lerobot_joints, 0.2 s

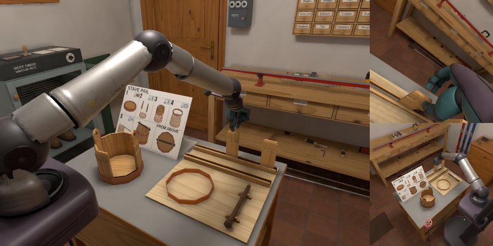R joints 13 70 -4 49 29 28 -36, 788 -149 181, 0 0 -100, 100 1 0, 23, tips 14 28 124, 24 66 125, 6 66 125, -10 40 66, -21 39 60. Torso joints 842. Base. Camera -78 -475 669, 74 49 -46, 54 -84 -3
{"j1.pos": 13.3, "j2.pos": 69.7, "j3.pos": -4.5, "j4.pos": 49.4, "j5.pos": 29.1, "j6.pos": 27.6, "j7.pos": -36.2, "grip.pos": 24, "thumb_x.pos": 14.4, "thumb_y.pos": 28.0, "thumb_z.pos": 123.6, "index_x.pos": 23.9, "index_y.pos": 65.9, "index_z.pos": 125.1, "middle_x.pos": 5.9, "middle_y.pos": 65.8, "middle_z.pos": 124.9, "ring_x.pos": -10.0, "ring_y.pos": 40.4, "ring_z.pos": 65.6, "little_x.pos": -21.2, "little_y.pos": 38.8, "little_z.pos": 59.6, "t1.pos": 841.8, "forward.pos": 0.0, "left.pos": 0.0, "turn_left.pos": 0.0}

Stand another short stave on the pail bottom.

{"j1.pos": 13.3, "j2.pos": 69.9, "j3.pos": -4.5, "j4.pos": 49.2, "j5.pos": 29.1, "j6.pos": 27.5, "j7.pos": -36.2, "grip.pos": 24, "thumb_x.pos": 14.6, "thumb_y.pos": 27.8, "thumb_z.pos": 123.7, "index_x.pos": 23.9, "index_y.pos": 65.9, "index_z.pos": 125.0, "middle_x.pos": 5.9, "middle_y.pos": 65.8, "middle_z.pos": 124.9, "ring_x.pos": -10.0, "ring_y.pos": 40.1, "ring_z.pos": 66.0, "little_x.pos": -20.9, "little_y.pos": 38.8, "little_z.pos": 59.7, "t1.pos": 841.8, "forward.pos": 0.1, "left.pos": 0.2, "turn_left.pos": 0.0}
